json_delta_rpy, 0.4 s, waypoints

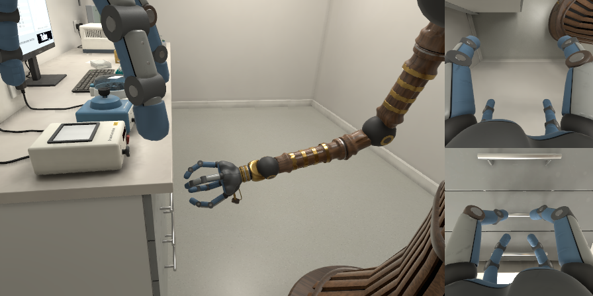R 667 155 54, 68 69 -22, -39 61 69, 68, tips 0 -44 179, 45 0 179, 0 43 179, -42 0 179. L 354 671 567, 0 0 -100, 0 -100 0, 195, tips 0 110 179, 110 0 179, 0 -110 179, -110 0 179. Camera 94 798 640, 51 -74 -45, -81 -58 3

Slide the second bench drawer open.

{"right": {"position": {"x": 24.5, "y": 26.6, "z": -11.1}, "rotation": {"roll": -0.1, "pitch": 0.1, "yaw": -0.2}, "grip": 0.27, "thumb": {"thumb_x": 0.0, "thumb_y": 8.1, "thumb_z": 0.0}, "index": {"index_x": -7.8, "index_y": 0.0, "index_z": 0.0}, "middle": {"middle_x": 0.0, "middle_y": -9.4, "middle_z": 0.1}, "ring": {"ring_x": 9.4, "ring_y": 0.0, "ring_z": 0.0}}, "left": {"position": {"x": -0.3, "y": -0.1, "z": 0.2}, "rotation": {"roll": 0.0, "pitch": -0.1, "yaw": 0.0}}}
